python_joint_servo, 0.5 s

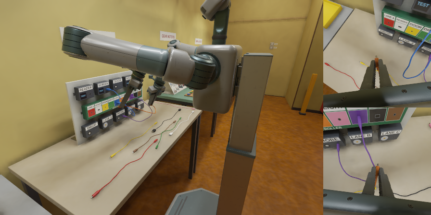R joints 104 27 -126 133 -126 79 -47, 538 -163 150, 47 -16 -87, -31 -95 0, 10. L joints 106 31 -107 139 -106 98 -39, 498 188 256, 41 29 -86, 57 -82 -1, 10. Torso joints 779. Base. Camera -108 846 564, 45 -82 -35, -88 -48 1
right.servo_j([1.817, 0.468, -2.201, 2.320, -2.205, 1.371, -0.828])
right.gripper.move(0.010)
left.servo_j([1.854, 0.545, -1.868, 2.420, -1.849, 1.709, -0.676])
left.gripper.move(0.010)
torso.move(0.779)
base.move(0.000, 0.000, 0.000)

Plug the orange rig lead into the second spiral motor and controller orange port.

right.servo_j([1.695, 0.584, -2.186, 2.067, -2.354, 1.090, -1.334])
right.gripper.move(0.000)
left.servo_j([1.869, 0.382, -1.782, 2.250, -1.888, 1.552, -1.098])
left.gripper.move(0.000)
